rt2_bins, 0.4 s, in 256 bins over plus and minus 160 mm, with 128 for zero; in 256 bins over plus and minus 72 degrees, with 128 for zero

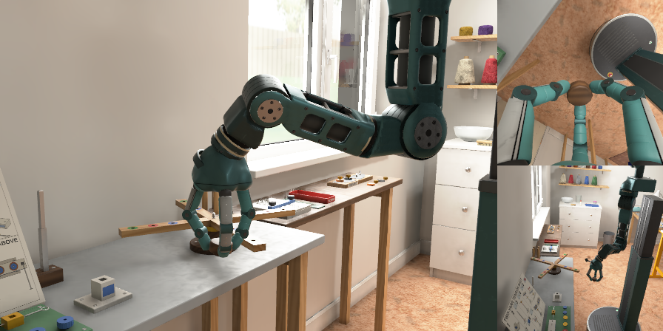R 291 211 161, 0 0 -100, -97 -26 0, 33, tips 0 -26 151, 21 12 151, -21 12 151. Base. Camera -182 815 412, 56 -81 -16, -82 -57 1

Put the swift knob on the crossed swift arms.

0 127 128 128 128 128 128 224 128 128 128 128 128 128 128 128 128 123 128 125
